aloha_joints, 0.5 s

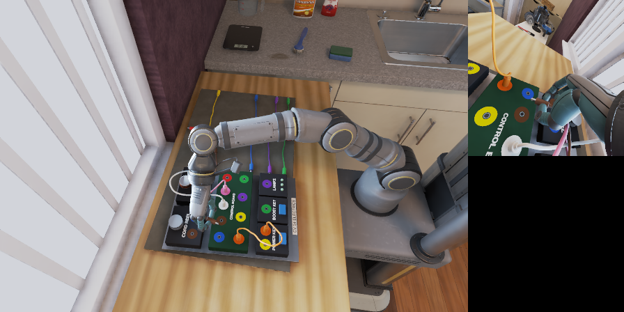R joints -3 49 21 46 22 77 -57, 553 225 971, -22 6 -97, 28 96 0, 2, tips 15 27 91, 16 46 92, 5 37 53. Torso joints 466. Base. Camera 448 507 1623, 9 -61 -79, -99 -14 -1
[-0.044, 0.856, 0.373, 0.802, 0.380, 1.347, -0.997, 0.02, 0.015, 0.027, 0.091, 0.016, 0.046, 0.092, 0.005, 0.037, 0.053, 0.466, 0.000, 0.000, 0.000]

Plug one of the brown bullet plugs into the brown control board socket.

[-0.042, 0.677, 0.332, 1.057, 0.362, 1.138, -0.907, 0.00, 0.015, 0.037, 0.087, 0.017, 0.037, 0.087, 0.005, 0.037, 0.053, 0.466, 0.000, 0.000, 0.000]
